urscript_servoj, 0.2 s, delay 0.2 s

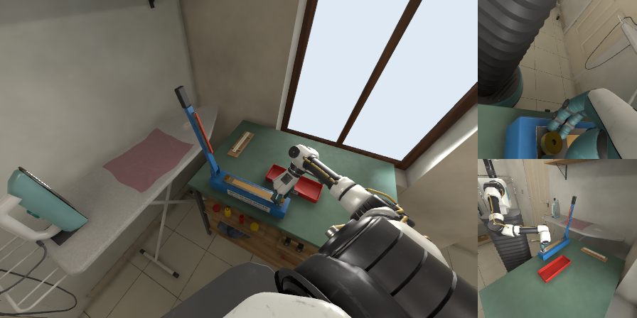R joints -1 51 85 88 -89 -96, 311 -432 95, -1 -1 -100, -1 100 -1, 28, tips 15 25 124, 24 69 126, 6 68 125, -11 43 56, -22 42 51. Torso joints 449. Base. Head -33 46. Camera 59 -49 792, 58 -37 -72, -54 -84 0
servoj([-0.0229, 0.8907, 1.4844, 1.5280, -1.5598, -1.6792])
rq_move(180)
set_thumb([0.015, 0.025, 0.124])
set_index([0.024, 0.069, 0.126])
set_middle([0.006, 0.068, 0.125])
set_ring([-0.011, 0.043, 0.056])
set_little([-0.022, 0.042, 0.051])
set_torso([0.449])
set_base([0.000, 0.000, 0.0000])
set_head([-0.5691, 0.8075])

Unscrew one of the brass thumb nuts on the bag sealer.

servoj([-0.4539, 1.1603, 1.7498, 1.6610, -0.7508, -1.0089])
rq_move(175)
set_thumb([0.015, 0.024, 0.124])
set_index([0.023, 0.070, 0.126])
set_middle([0.006, 0.069, 0.125])
set_ring([-0.010, 0.041, 0.063])
set_little([-0.021, 0.040, 0.057])
set_base([0.000, 0.000, 0.0001])
